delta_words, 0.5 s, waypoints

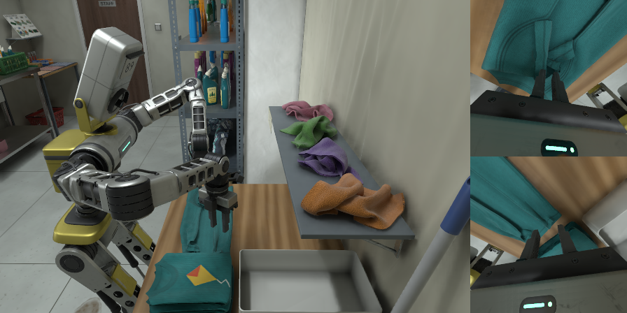R -54 618 765, 2 100 -4, 81 -4 -58, 36. L -135 683 1065, 0 100 0, -91 0 -41, 14. Base. Camera 1559, 0 45 89, 100 1 0

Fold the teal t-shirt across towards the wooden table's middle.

R right 9 up 1 near 1 tipaway 2 cw 6 tipleft 1 L down 16 tipaway 0 close 2 B500500500
